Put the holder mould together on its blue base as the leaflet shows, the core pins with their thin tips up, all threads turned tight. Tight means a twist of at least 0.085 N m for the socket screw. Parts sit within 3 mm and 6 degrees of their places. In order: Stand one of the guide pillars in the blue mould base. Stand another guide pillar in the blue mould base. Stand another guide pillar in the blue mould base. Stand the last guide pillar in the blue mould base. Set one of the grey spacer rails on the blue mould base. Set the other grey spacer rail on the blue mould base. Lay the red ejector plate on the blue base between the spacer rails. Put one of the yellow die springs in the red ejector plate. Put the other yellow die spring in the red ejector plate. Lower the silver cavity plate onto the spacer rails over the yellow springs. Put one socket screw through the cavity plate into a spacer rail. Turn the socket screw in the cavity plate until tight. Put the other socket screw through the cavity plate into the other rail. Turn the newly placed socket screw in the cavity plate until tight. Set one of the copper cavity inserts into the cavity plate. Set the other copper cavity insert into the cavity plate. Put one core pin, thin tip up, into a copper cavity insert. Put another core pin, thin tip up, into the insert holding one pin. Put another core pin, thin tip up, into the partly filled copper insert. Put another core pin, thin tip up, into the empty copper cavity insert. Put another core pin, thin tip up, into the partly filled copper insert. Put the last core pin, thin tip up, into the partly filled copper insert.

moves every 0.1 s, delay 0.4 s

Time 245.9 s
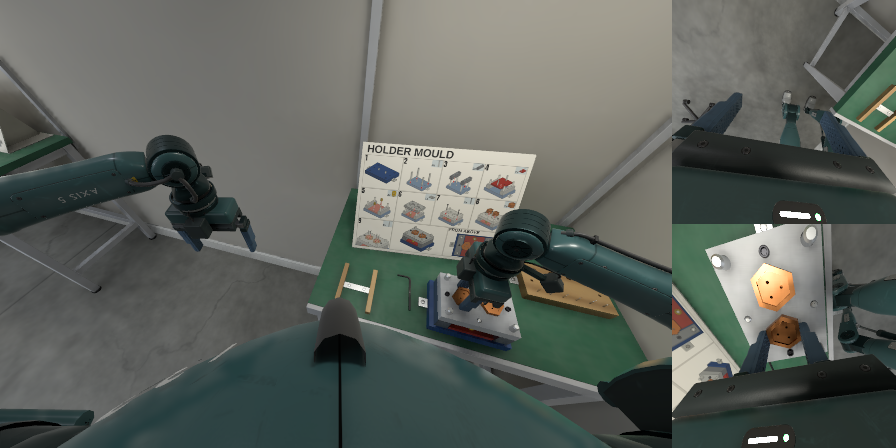C548 R571621303502600500472500404047e627566254 L439602323500600500600500499110e379545278

R517478503500496500493
R531481505500492501500
R543489507500489501495
R548494508500488501500
R549497508500487500494
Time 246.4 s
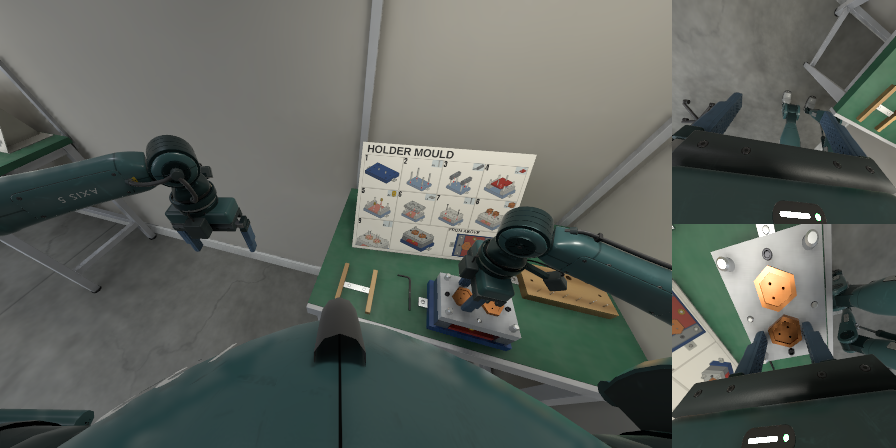C548 R573617303502600500474500403046e629562253 L439602322500600500600500500110e379545278

R549501508500487500500
R549507508500487500495
R548512508501487500500
R546517508500487500495
R545519508500488500500
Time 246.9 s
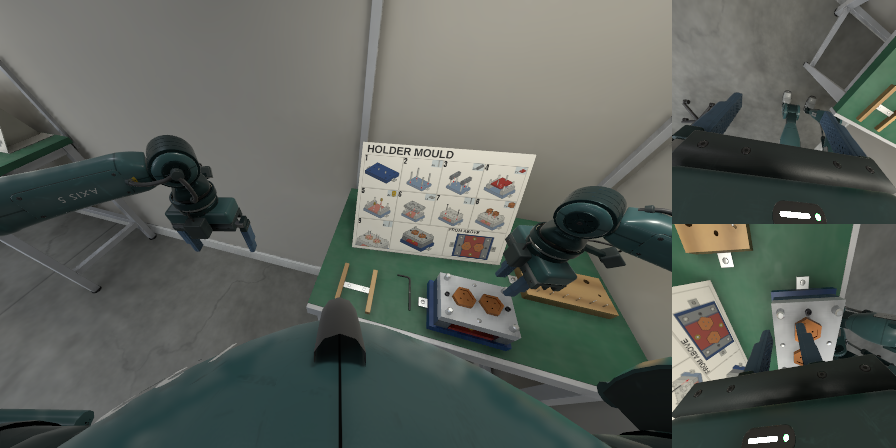C548 R597612307501600500495500400032e634547242 L439602323500600500600500499110e379545278

R540521507500489501500
R530521505500492500500
R518519502501495499500
R507512501
R502504500500499500497
